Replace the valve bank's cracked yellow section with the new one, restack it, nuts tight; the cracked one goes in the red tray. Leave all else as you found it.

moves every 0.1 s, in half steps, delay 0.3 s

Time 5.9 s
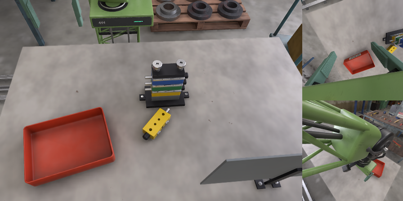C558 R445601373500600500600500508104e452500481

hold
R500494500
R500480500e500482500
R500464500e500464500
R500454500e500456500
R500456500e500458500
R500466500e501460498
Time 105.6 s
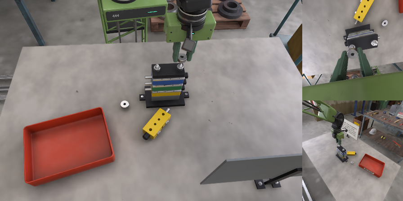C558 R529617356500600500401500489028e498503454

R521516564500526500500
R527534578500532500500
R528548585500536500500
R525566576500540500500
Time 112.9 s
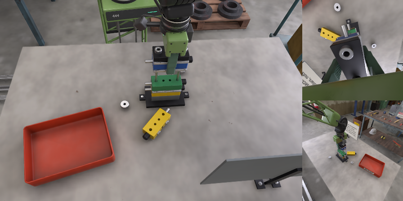C558 R521621355500600500491500600051e494503453

R464484520
R449496527
R438506534
R427508541
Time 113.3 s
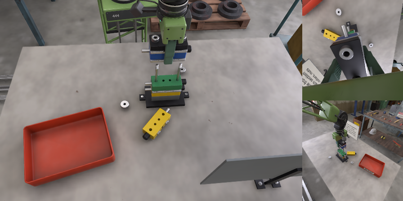C558 R517614357500600500491500600051e492500457

R420510543
R420512543
R422512544
R423518542
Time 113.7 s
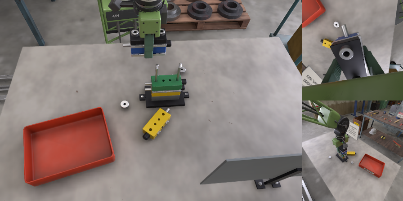C558 R503616364501600500491500600051e486497463

R426526539
R438542534
R451556528
R467570516
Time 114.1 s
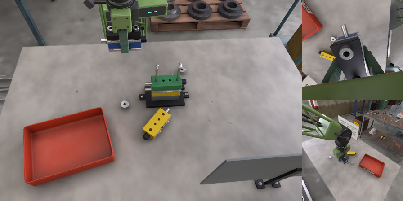C558 R486621373501600500491500600051e478494469

R482578511
R494582506
R499578502
R500566500
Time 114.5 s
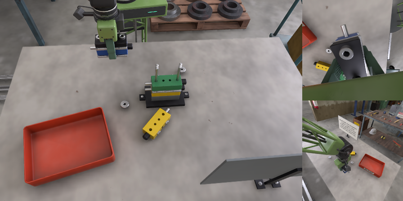C558 R476636378500600500491500600051e474495466

R499550502
R499532502
R500516500
R500504500
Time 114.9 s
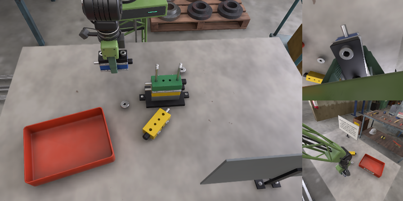C558 R476653379500600500491500600051e474501454

hold
hold
hold
R502498501
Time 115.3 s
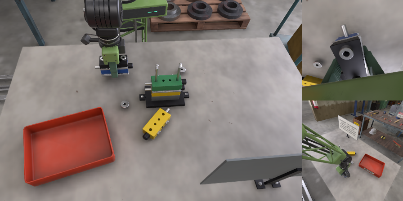C558 R476657379500600500491500600051e474503450

R502504501
R499516502
R499522502
R500520500
R500512500
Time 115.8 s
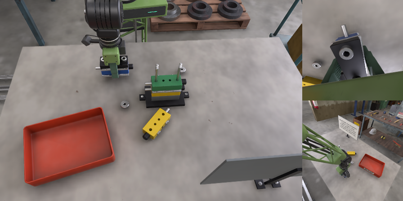C558 R476659379500600500491500600051e474503449

R500506500
R500504500
hold
hold
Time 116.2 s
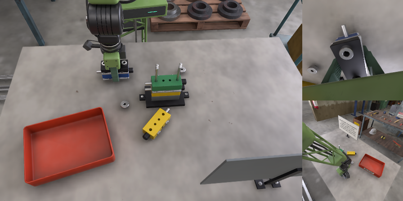C558 R476664379500600500491500600051e474506445

R499502502500500500510
R499500502
R500498500
hold
